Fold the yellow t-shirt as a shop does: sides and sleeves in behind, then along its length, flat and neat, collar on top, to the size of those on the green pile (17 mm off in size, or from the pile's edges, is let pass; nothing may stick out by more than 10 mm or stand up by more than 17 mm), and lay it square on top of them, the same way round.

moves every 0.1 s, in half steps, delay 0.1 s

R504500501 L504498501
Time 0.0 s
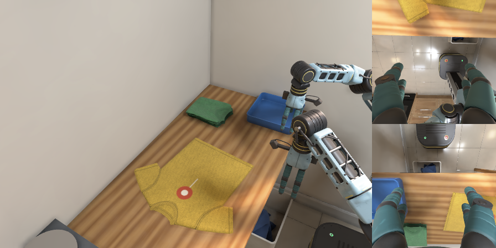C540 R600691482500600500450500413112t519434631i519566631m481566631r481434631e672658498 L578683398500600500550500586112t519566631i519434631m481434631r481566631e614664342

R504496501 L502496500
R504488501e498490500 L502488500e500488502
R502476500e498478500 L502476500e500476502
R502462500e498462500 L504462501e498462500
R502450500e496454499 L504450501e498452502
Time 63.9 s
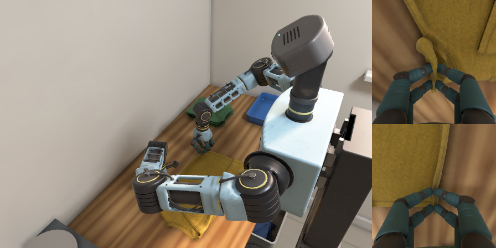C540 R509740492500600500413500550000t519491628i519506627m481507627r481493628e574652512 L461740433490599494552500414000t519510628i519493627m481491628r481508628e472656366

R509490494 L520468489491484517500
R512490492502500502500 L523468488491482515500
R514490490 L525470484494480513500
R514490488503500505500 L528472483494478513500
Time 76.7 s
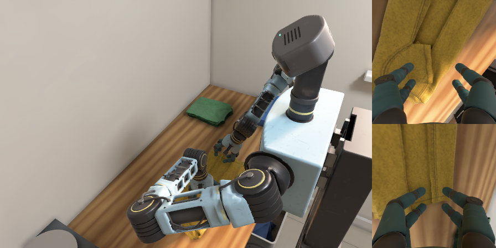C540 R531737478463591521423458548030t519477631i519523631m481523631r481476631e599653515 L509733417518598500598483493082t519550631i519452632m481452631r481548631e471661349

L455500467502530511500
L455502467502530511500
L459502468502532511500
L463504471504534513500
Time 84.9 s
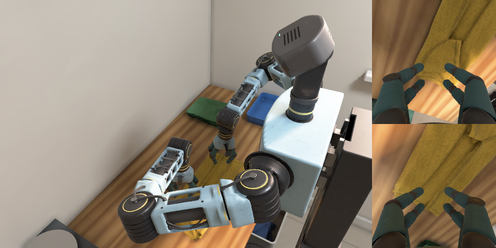C540 R528726463493600504401493491038t519473631i519527631m481527631r481473632e580647515 L488721417500600500600500491038t519527631i519473631m481473631r481527631e468652345

B498502455
B497503444
B497503441
B498502447
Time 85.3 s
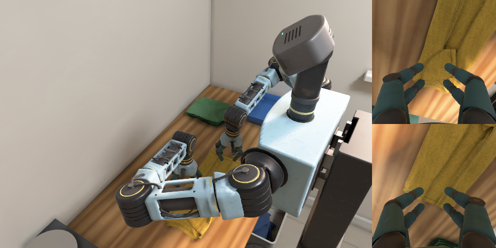C540 R537726468493600505400493503038t519473631i519527631m481527631r481473632e595647513 L492721426500600500598500479038t519527631i519473631m481473631r481527631e464652357

B498502459
B499501477
hold
hold
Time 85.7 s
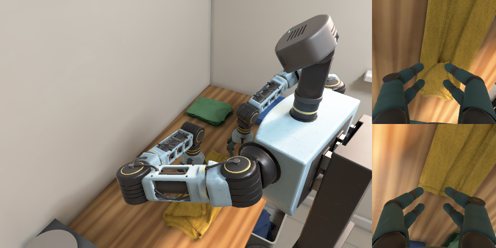C540 R548726471494600506401493516038t519473631i519527631m481527631r481473632e611647509 L498721436500600500594500467038t519527631i519473631m481473631r481527631e461652371

hold
hold
hold
R502500498500496500500 L505500505500494500500
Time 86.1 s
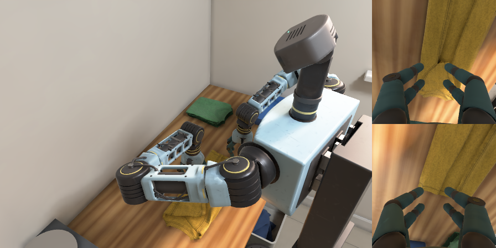C540 R547726471494600506401493516038t519473631i519527631m481527631r481473632e611647509 L498721436500600500594500467038t519527631i519473631m481473631r481527631e461652371

R500502498500490500500 L508502512500490500500
R500502498500484498500 L511504520500482500500
R500502498500480498500 L513506527500478500500
R503502496500478498500 L517506531500474500500
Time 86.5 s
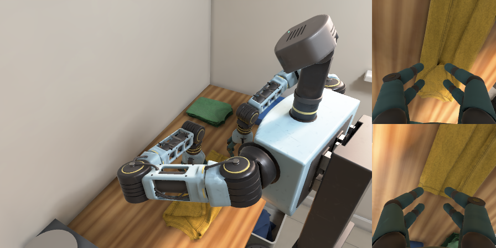C540 R547726471494600506401493511038t519473631i519527631m481527631r481473632e610647509 L498721438500600500596500472038t519527631i519473631m481473631r481527631e462652373

R503504496500474498500 L520508536502470500500
R503504496500470498500 L523508541502466500500
R501506496498468498500 L524510545502462500500
R501506496498466498500 L526510549500460500500
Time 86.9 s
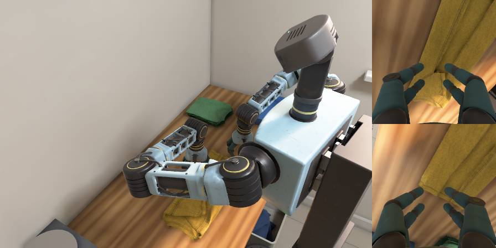C540 R548727471494600505400495496038t519473631i519527631m481527631r481473632e610647509 L501723444500600500599500489038t519527631i519473631m481473631r481527631e464655379

R501506496498464498500 L525512551500458500500
R501506496500462498500 L527510554502456500500
R501506494500460498500 L529512554502456500500e533512551
R501506494500460498500 L529512554502454500500
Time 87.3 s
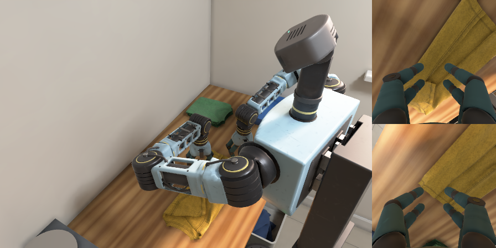C540 R548728471495600503403496475038t519473631i519527631m481527631r481473632e610646509 L506725453500600499599500513038t519527631i519473631m481473631r481527631e469658387

R501506494499460496500 L528512556502454500500
R503506496499460496500e487488502 L528512556502454500500
R503506496499460496500 L528512556502454500500
R501506496500460498500 L529510554502454500500
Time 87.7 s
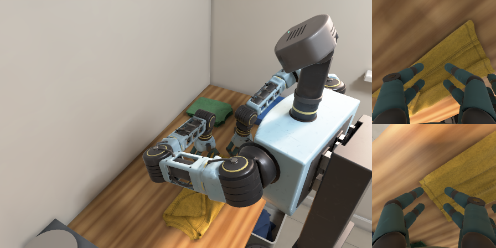C540 R548730470496600501412497453038t519473631i519527631m481527631r481473632e608646509 L510727463500600499592500540038t519527631i519473631m481473631r481527631e476660396

R501506494500462498500 L527510554502456502500
R501504494500464498500 L527510552502458502500
R501504496500466498500 L526510549502460500500
R501504496500468498500 L522510545502462500500
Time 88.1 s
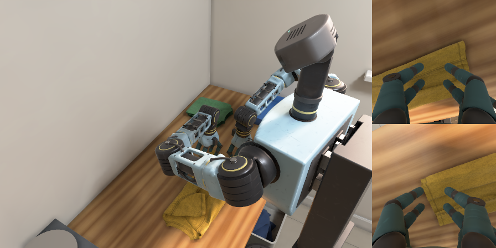C540 R548731469497600501425499434038t519473631i519527631m481527631r481473632e607645509 L515729473500600499578501562038t519527631i519473631m481473631r481527631e484662404

R501504496500470498500 L521508540502466500500
R501504494500472498500 L518508536502468500500
R501504494500476498500 L517506531502472500500
R501504496500480498500 L514504525502476500500
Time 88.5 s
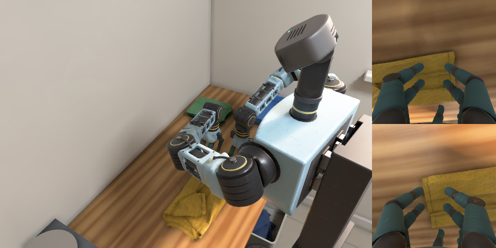C540 R548732469499600500438499422038t519473631i519527631m481527631r481473632e605645509 L519731480500600499563501577038t519527631i519473631m481473631r481527631e493663410

R501502496500484498500 L511504520502482500500
L506502511
hold
R498498498500498500500
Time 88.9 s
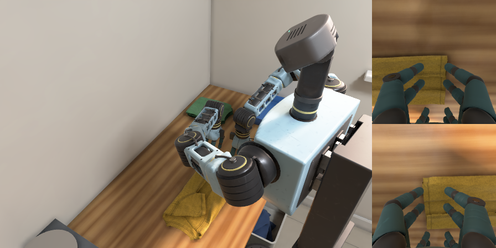C540 R548732469500600500446500416038t519473631i519527631m481527631r481473632e604644509 L521732485500600500554500584038t519527631i519473631m481473631r481527631e498663413

hold
hold
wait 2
R500504498 L501504496
R503510496 L503508496500498500500
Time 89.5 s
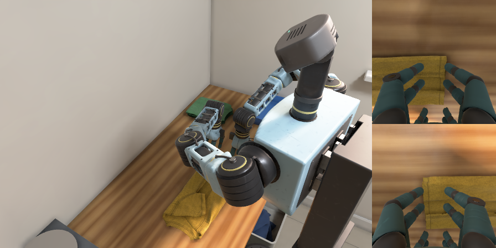C540 R548732469500600500447500415038t519473631i519527631m481527631r481473632e604644509 L521732485500600500553500585038t519527631i519473631m481473631r481527631e498663413

R503516496 L503514496
R503520496 L503518496
R503522496 L503522496
R503522494 L503524494
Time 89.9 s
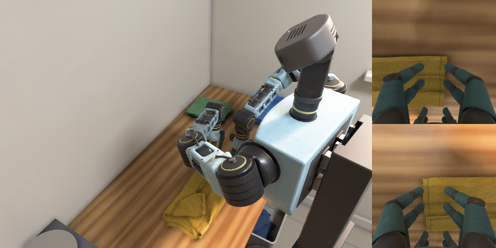C540 R548735469500600500447500415038t519473631i519527631m481527631r481473632e604646509 L521734485500600500553500585038t519527631i519473631m481473631r481527631e499664413

R503524494 L503524494
R503524496 L503524494e509502504
R503524496 L503522494
R503522496 L503520494
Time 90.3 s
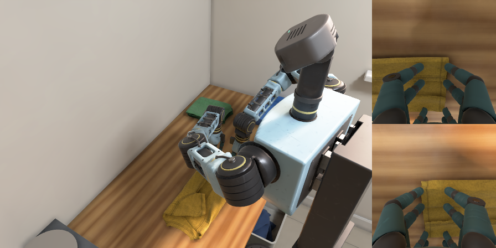C540 R549739468500600500447500415038t519473631i519527631m481527631r481473632e603648508 L522739484500600500553500585038t519527631i519473631m481473631r481527631e501665413

R501518496 L503518496
R501514496 L501516496
R501510496
hold
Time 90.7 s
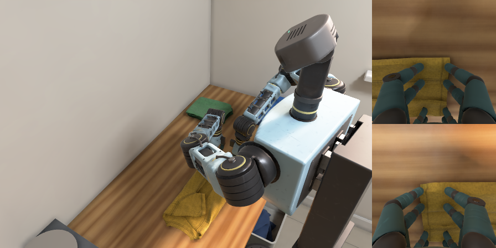C540 R549742468500600500447500415038t519473631i519527631m481527631r481473632e602650508 L522742484500600500553500585038t519527631i519473631m481473631r481527631e502666413

hold
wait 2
L501500496
R500502498 L501502496
hold
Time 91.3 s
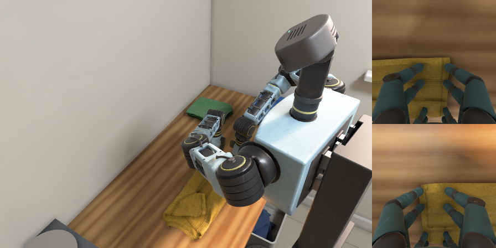C540 R549743468500600500447500415038t519473631i519527631m481527631r481473632e602650508 L522743484500600500553500585038t519527631i519473631m481473631r481527631e502666413

R500504498 L500504498
R500504498 L500502498
R500504498
R500504498 L500502498
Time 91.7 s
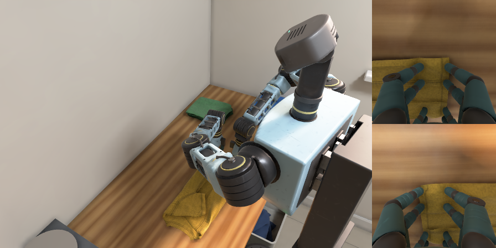C540 R549744468500600500447500415038t519473631i519527631m481527631r481472631e602650508 L522743484500600500553500585038t519527631i519473631m481473631r481527631e503666413

Rr500501499
R500504498 Li500499500
L499502496
hold
L498504498
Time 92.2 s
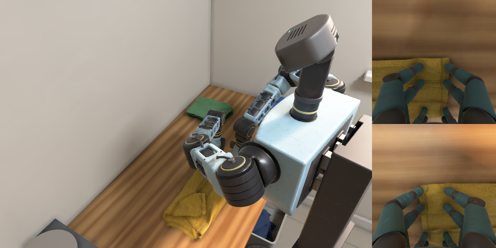C540 R549744468499600500447500415038t519473631i519527631m481527631r481473631e602651508 L522744484500600500553500585038t519527631i519473631m481473631r481527631e503666413

hold
Rt500499500r500501501 L500502498
hold
Ri500499500m500501500 Lr500501500
hold
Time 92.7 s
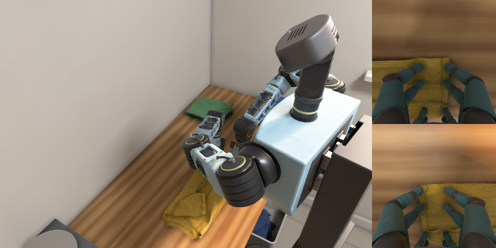C540 R549744468499600500447500415038t519473631i519527631m481527631r481473631e602651508 L522744484500600500553500585038t519527631i519473631m481473631r481527631e503667413

hold
R501504496498500498500t500502499i500496499m500496499r500505499 L499502496t500498500i500504500m500504500r500496500
R499504496t500511497i500483495m500483495r500517495 Lt500490498i500516496m500516496r500484496
Rt500521493i500469488m500469488r500531488 L497504493t500480493i500530488m500530488r500470488
R497502493500500500500t500529487i500458476m500458476r500542476 L497504493t500471487i500541477m500541477r500459477
R497500493t500525488i500466478m500465478r500535478 L497502493t500477490i500531483m500531482r500469483
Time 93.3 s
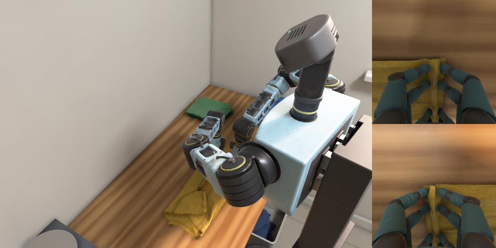C540 R549745468500600500447500415005t519487627i519508625m481510626r481490626e601651508 L522745484500600500553500585006t519513627i519491626m481490626r481510626e503667413

R497502491t500516494i500479489m500475486r500525486 L497500491t500489496i500515493m500519491r500481491
Rt500510498i500487495m500483493r500518493 L497502491t500494499i500509498m500512496r500488496
R497502493t500507499i500491497m500487495r500513495 L496504491t500496500i500505499m500508498r500492498
R497504493m500487495r500514495 Lt500494499i500508498m500512496r500488496
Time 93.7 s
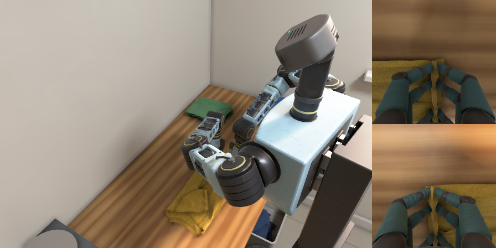C540 R549745467500600500447500415002t518489628i519506626m481509627r481490627e601651507 L521745483500600500553500585003t519512627i519493626m481490627r481510627e502667412

R497504493t500505499i500493498m500490497r500511497 L495504493i500507498m500511497r500489497
R497504493t500508497i500489495m500485494r500516494 L495504493t500489496i500514494m500517492r500482492
R497504493t500511496i500485493m500482491r500519491 L495504493t500488495i500515492m500519491r500481491
R495504493t500517492i500477486m500473484r500527484 L495504493t500482492i500523486m500526484r500473484
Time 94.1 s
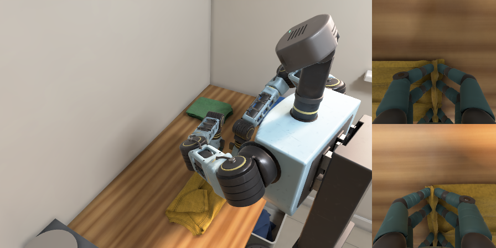C540 R548745467500600500447500415002t518489628i519507627m481509628r481490628e600652507 L521745482500600500553500585002t519512628i519493627m481490628r481510628e501667412

R495504493t500520490i500473483m500470481r500531481 L496504491t500480489i500527482m500530480r500469480
R495504493t500524486i500468476m500465474r500536474 L496504491t500475486i500532476m500535474r500464474
R497504493t500525485i500467474m500464472r500538472 L496504491t500474485i500533474m500537472r500463472
R497504493i500467474 L496504491
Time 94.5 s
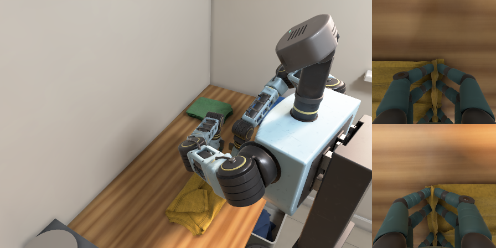C540 R548745466500600500447500415001t518489628i519506627m481509628r481490628e599652507 L521744482500600500553500585002t519511628i519493627m481491628r481510628e500667411

R497504493 L496506491t500474484m500537471
R497504491r500538471 L495504493
R497504491 L495504493
R497504493 L495504493
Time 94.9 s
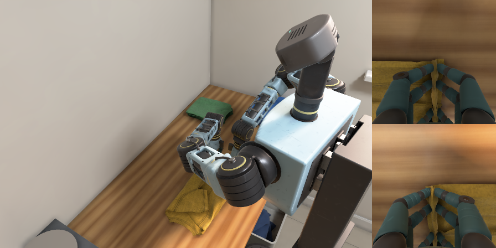C540 R547745465500600500447500415001t518489628i519506627m481509628r481490628e599652507 L520745481500600500553500585002t519511628i519493627m481491628r481510628e499668410

L495504493
R499504496
hold
hold
hold
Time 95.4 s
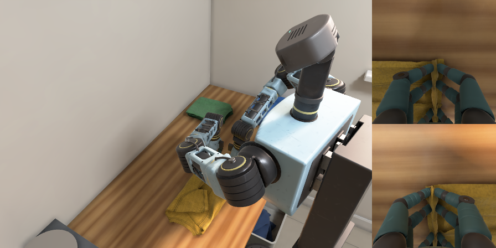C540 R547745465500600500447500415001t518489628i519506627m481509628r481490628e598652507 L520744481500600500553500585002t519511628i519493627m481491628r481510628e498668410

R500498498 L497498495
R500490498500500498500 L497490495
R499480496 L499482496502502500500
R499472496 L499474496
R501468496502500498500 L501468496502504500500
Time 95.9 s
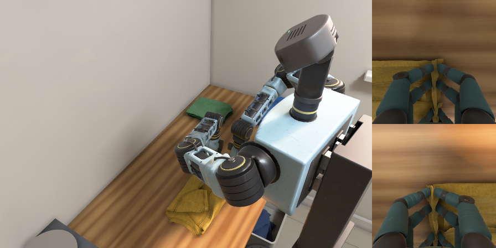C540 R547743465501600500447501415001t518489628i519506627m481509628r481490628e598652507 L519743480500600500553499585002t519511628i519493627m481491628r481510628e497668410

R501464496 L501464496502504498500
R501462496502500498500 L500460498
R498460498502500498500 L498458498502502498500
R498458498503500496500 L499458496502504498500
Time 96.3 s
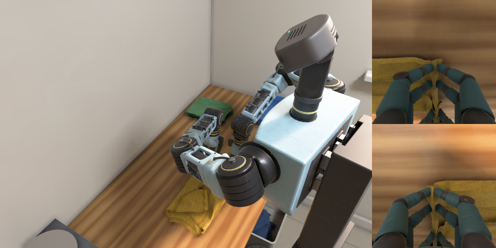C540 R547737465501600501447502415001t518489628i519506627m481509628r481490628e599649508 L520737480501600502555498584002t519511628i519493627m481491628r481510628e494666409

R501458496505500497500 L499458496504504499500
R501456496 L499456496504504499500
R499456496 L499454496
R499454496503500496500 L499454494502504498500e485494493
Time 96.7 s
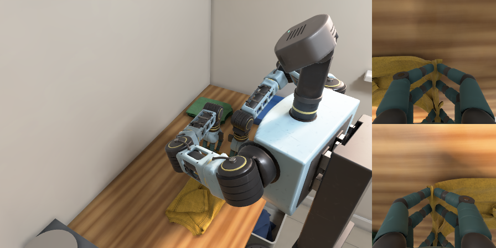C540 R547729464502600503447504415001t518489628i519506627m481509628r481490628e599646508 L519729480502600504557496582002t519511628i519493627m481491628r481510628e490664408

R499454496505500497500 L499454494502504498500e487496492
R499454494 L497454493503504496500e487496494
R499456494 L497456493502504498500r500463471e487492494
R497458493502500498500i500467474 L497458493502504498500e487492494
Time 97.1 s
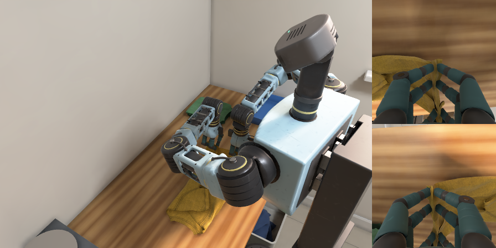C540 R547722464504600505447506415001t518489628i519506627m481509628r481490629e599643509 L519722479503600505558494581002t519511628i519493627m481491628r481510628e488663406

R497458493503500496500 L499458494504504499500e487492494
R497460491505500497500 L497460493e489492494
R497462491 L497462491502502498500
R497466491 L497464493502502498500
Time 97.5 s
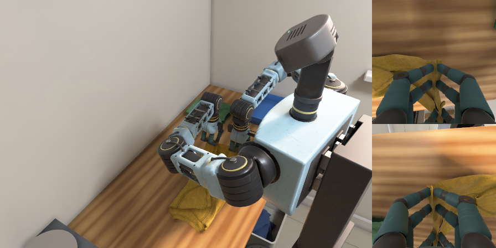C540 R546715463505600507447508415000t518489628i519506627m481509628r481490629e598639509 L519715479504600507560492580002t519511628i519493627m481491628r481510628e485661405

R497468493502500498500 L497468493502502498500
R499470494 L497470493
R499476494502500498500 L497476493502502498500
R499484496 L499484496i500534474
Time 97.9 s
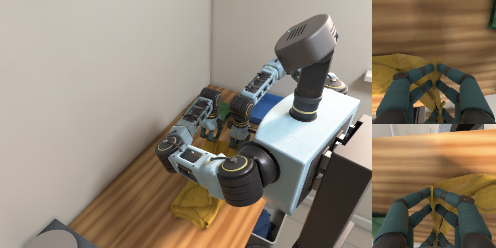C540 R546709463505600508447509416000t518489628i519506627m481509628r481490629e597637509 L518709478505600508560490579002t519511628i519493627m481491628r481510628e484660404

L501492496500502500500
R500496498
hold
hold
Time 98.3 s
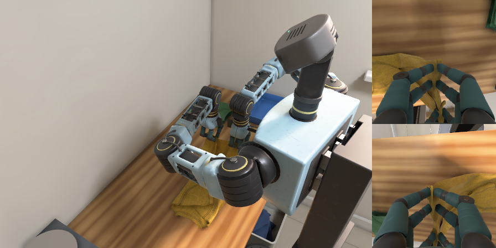C540 R545708462506600508447510416000t518489628i519506627m481509628r481490629e596636509 L518708478505600509561490579001t519511628i519493627m481491628r481510628e483659404

hold
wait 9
R496500489 L494498489
R491500480 L489498482
R485500473e465496492 L485498473e484512479
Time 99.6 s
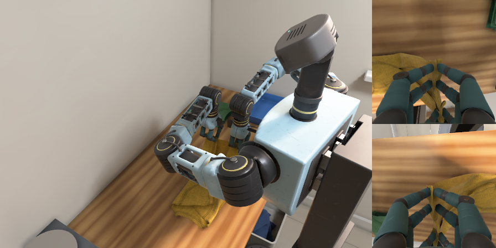C540 R545708462506600508447510416001t518489628i519506627m481509628r481490629e596636509 L518708477505600508561490579001t519511628i519493627m481491628r481510628e483659404

R481498468 L483500469e484516477
R480500466 L482500466e483516472
R480500464 L480500466500502500500e481512472
R481502462 L478500464
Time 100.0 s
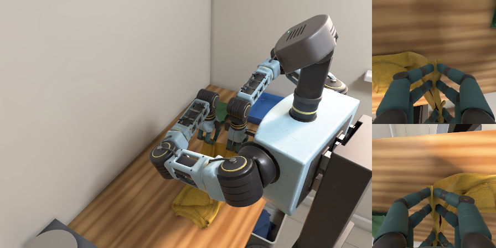C540 R542708457506599508447510416001t518489628i519506627m481509628r481490629e590635507 L515708472505600509561490579001t519511628i519493627m481491628r481510628e480661400

R479500462 L477500461
R477500459500500502500 L477502459
R475502457 L475502457
R476504455 L475502457498502500500
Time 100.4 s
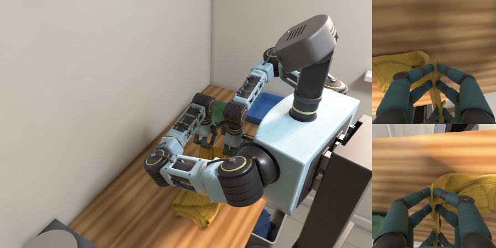C540 R538708451506599508447510416001t518489628i519506627m481509628r481490629e582637505 L511708466505599509562490578001t519511628i519493627m481491628r481510628e476663394

R476504455 L475502457
R476504455 L473504457
R474504455 L474504455
R474506455 L474506455
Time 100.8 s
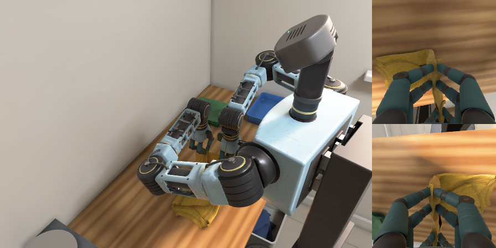C540 R534709443505600508447510416001t518489628i519506627m481509628r481490629e574638500 L506709459505600508562490578001t519511628i519493627m481491628r481510628e472664387

R474508455 L474508455
R474514453 L474514455500498502500
R474518453 L474520455
R474524455 L474526455498496500500
